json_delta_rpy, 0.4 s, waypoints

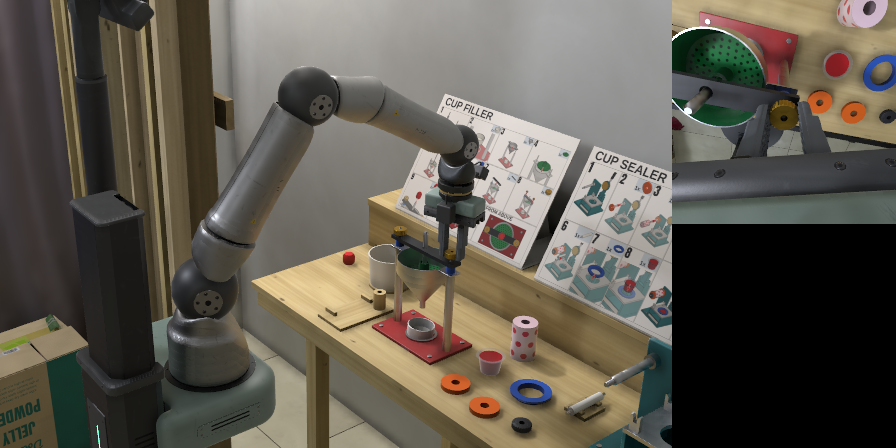R 546 -88 234, 0 0 -100, 30 -95 0, 26. Camera -679 -1346 1075, 55 73 -41, 80 -60 0

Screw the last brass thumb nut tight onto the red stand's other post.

{"arm": {"position": {"x": 0.0, "y": 0.5, "z": -4.3}, "rotation": {"roll": 0.0, "pitch": 0.0, "yaw": -5.2}, "grip": 0.00}}
